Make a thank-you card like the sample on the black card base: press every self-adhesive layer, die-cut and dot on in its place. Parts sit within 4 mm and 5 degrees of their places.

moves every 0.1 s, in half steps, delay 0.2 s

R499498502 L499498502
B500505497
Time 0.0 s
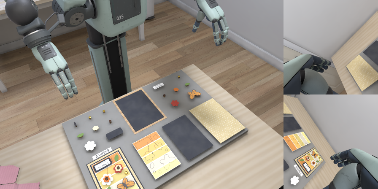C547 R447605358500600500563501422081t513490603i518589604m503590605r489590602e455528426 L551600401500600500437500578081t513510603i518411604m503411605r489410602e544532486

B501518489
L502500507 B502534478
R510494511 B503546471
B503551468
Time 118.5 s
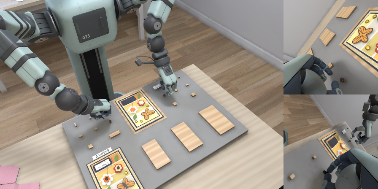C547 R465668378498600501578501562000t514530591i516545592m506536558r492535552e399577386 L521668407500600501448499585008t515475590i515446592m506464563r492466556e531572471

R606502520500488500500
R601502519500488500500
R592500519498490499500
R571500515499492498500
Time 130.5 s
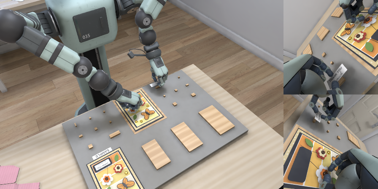C547 R486670389503600502600497509004t515527590i515550592m506537558r492535552e403578386 L511668418500600501448499585006t515475591i515450592m506464558r492465551e525568468

R441496495505470481500r500500501 L418504451e428508435
R439502496508468479500r500500501 L425502455e432510445
R441502497508468479500m500500501 L434502462
R445502496505470481500 L452502471
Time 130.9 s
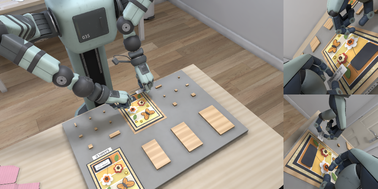C547 R475668387516598508594482528003t515528591i515551592m505537562r492534555e387582383 L494668407500600501448499585006t515475591i515450592m506464558r492465551e510569454

R450502495505474483500 L468502481
R461502498504480486500 L486500492
R475500500502486492500
R489500501
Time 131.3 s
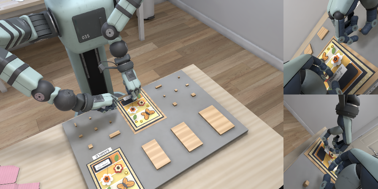C547 R464668386527595517583468546003t515528591i515551592m505536562r492534555e378588382 L485669401500600501448499585006t515475591i515450592m506464558r492465551e503570450

hold
R501498504500500500500
hold
R499498502
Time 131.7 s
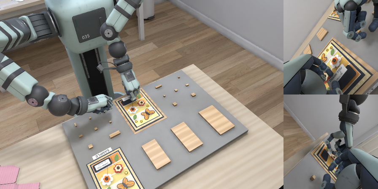C547 R462668386529594519580466549003t515528591i515551592m505536562r492534555e377588381 L485669401500600500448500585006t515475591i515450592m506464558r492465551e503570450

hold
R501500502
R503500503 L501498504
R503498503
hold
L501500502
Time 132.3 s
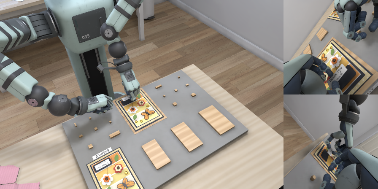C547 R462668386529594519580466549003t515528591i515551592m505536562r492534555e377588381 L485669401500600501448500585006t515475591i515450592m506464558r492465551e503570450

hold
Rt503501500i499503501m500500501
Rt520511501i499515507m500500512r500499506
Rt535525495i500544505m498525538r499507528 Lt499498499
Rt536538484i503558494m497569537r496541545
Rt520544474i506547487m499585513r494579527
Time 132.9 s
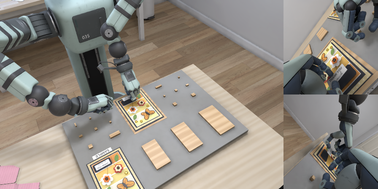C547 R462668386529594518580466549003t526533593i514560597m505536570r492533559e377588381 L485669401500600500448500585006t515475591i515450592m506464558r492465551e503570450

Rt498539474i507524487m501566489r495578501
Ri505508493
Rt491510494i503502499m501507494
Rt495499504i502496504m500479512r500498501
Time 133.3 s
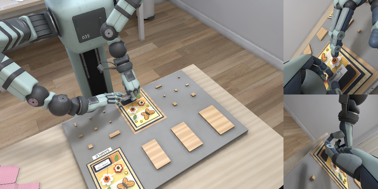C547 R462668386529594518580466549024t554581566i520614587m503621594r486610593e377588381 L485669401500600500448500585006t514475591i515450592m506464558r492465551e503570450

Rt495490511i502487510m500433510r502455515
Rt489485514i503483512m501414477r505419494
Rt483482513i502482511m501435453r506425460
Rt486489506r503458452
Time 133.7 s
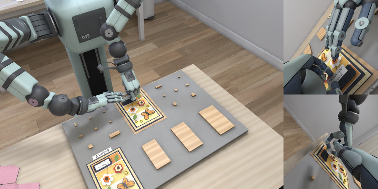C547 R462668386529594518580466549000t544581571i523608593m504578606r487591600e377588381 L485669401500600500448500585006t514475591i515450592m506464558r492465551e503570450

Rt491493503m500496480
Rt497498499
Rt499498500m500501495r500500495
R505504505r500501496 L501504502
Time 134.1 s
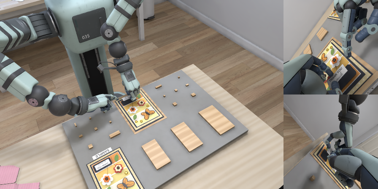C547 R462668386529594518580466549000t528567580i525593602m505533558r492530554e377588381 L485669401500600500448500585006t514475591i515450592m506464558r492465551e503570450

R512510509t500499500r500501496 L500514500
R515516512t499500500r500501498 L500520500500502500500
R515516512 L501518502
R512512509 L501512502
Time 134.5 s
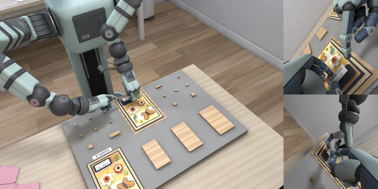C547 R464670387529594518580466549000t528566579i525593602m505534554r492531550e379590381 L485671401500600501448500585006t514475591i515450592m506464558r492465551e503572448

L499508504
R501500504 L499504502
hold
hold
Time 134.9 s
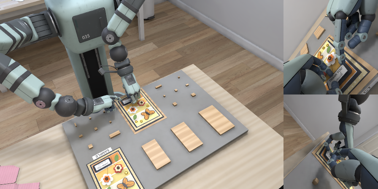C547 R466672388529594519580466549000t527566579i525593602m505534554r492531549e381591380 L485674401500600501448500586006t514475591i515450592m506464558r492465551e503573447

hold
R509504506 L501498502500498500500
R516510510 L501498504500496500500
R516514510 L499500504
R510514509
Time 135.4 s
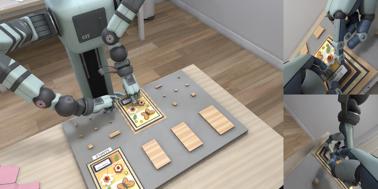C547 R466673389529594519580466549000t527566579i525593602m505534554r492531549e382591380 L485674400500600501448500585006t514475591i515450592m506464558r492465551e503573447

R505512505 L499500502
R499512502
R496514499
R496514499i499499500
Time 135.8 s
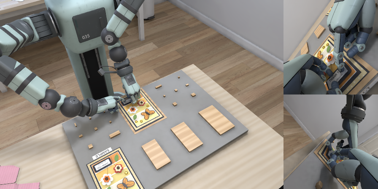C547 R468676390529594519580466549000t527566579i525593602m505534554r492531549e384593379 L485674401500600501447500585006t514475591i515450592m506464558r492465551e502573447

R496510501i499497501
Li500503499
Ri499495502 Lt500499500i500501500
Ri499493503 L499500504t500501500i500499500
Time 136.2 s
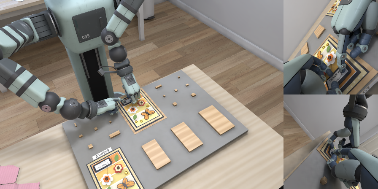C547 R468677389530594519580465549000t527566579i525597600m505534554r492531549e384594378 L485674401500600501447500585006t514475591i515450592m506464558r492465551e502573447

Ri499492503
Ri499491504 L498500506t500502500i500499500
Ri499493503 Lt500502500i500498500
R499506502i499492503 Lt500504500i500497500
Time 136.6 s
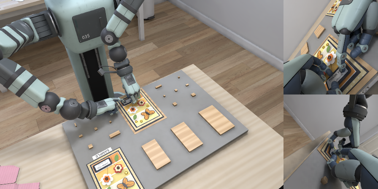C547 R468677389530593519580465549000t527566579i524597600m505534554r492531549e384594378 L485674401500600501447500585007t514476591i515450591m506464558r492465551e502573447

Ri499491504 Lt500506500i499491500m500500501r500500501
Ri499490504 Lt499506501i498488500m500500503r500501503
Ri499489504 Lt500503500i498487500m500500504r500501504
R499504502i499488504 Li498489500
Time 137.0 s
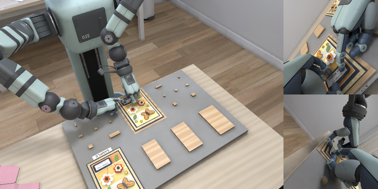C547 R468677389530593519579464549000t527566579i524596600m505534554r492531549e384595378 L485674401500600501447499585014t514481591i515445591m506464558r492465551e502573447

R501492504i499488504 L502496501r500500502
R504478507498502506500 L501490502i500502500
R505464514495512509500i500490503e491466512 L505474503498506499500i500505501
R505458520492524514500i500493501e487454517 L515462506498512499500
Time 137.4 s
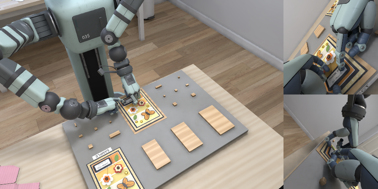C547 R468676389530594519580465549000t527566579i524591603m505534554r492531549e384593379 L485674401500600501447499585022t514483591i513434591m506464562r492466555e502573447

R506468524491530518500i501504499 L531460515500518500500
R506488524493532519500i501508498 L552464524500522500500t500503500i500498500
R506500522493532519500i501509498 L573464530500526500500t499506500i499494500
R507506520493530517500 L586462535500530500500t499509501i499491501e616500610
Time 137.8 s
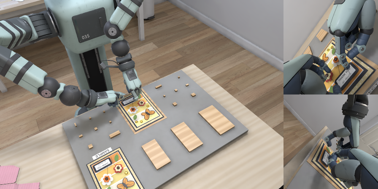C547 R469670393522597510590476535000t527566579i524586604m505534554r492531549e383583383 L489666403501600500456500590019t514483591i514439592m506464562r492466555e512568457

R504514516495518511500i500502499 L591460541500534500500t499511506i499489506e617516629
R500522508 L591460541500534500500t500511509i500489509
R496524501 L587460538500532500500t500511511i500489511
R492520498 L578464533500530500500t500511508i500490507
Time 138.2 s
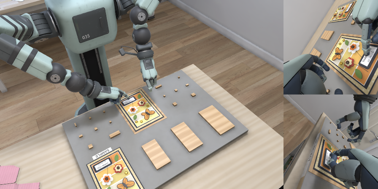C547 R470672396513599504597487520000t527566579i525592602m505534554r492531549e387581384 L507659410500600501477500597035t513493594i512427596m506464562r492466555e535569482

R492514500 L559474528501524498500t500511504i500493504
R494508500i499497501 L540482519501516498500t500508500i500494499
R500494500 L523492508
R504482501i499495502
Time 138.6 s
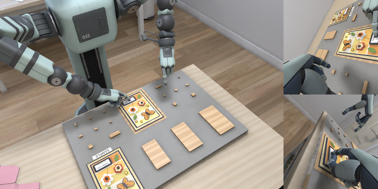C547 R469675396514599504597485520000t527566579i525596600m505534554r492531549e387582383 L522653417500600500496500600057t513508604i512414605m506464562r492466555e543575501

R504482501499500502500 L499498502500500500500
R499490502
hold
Ri500501500
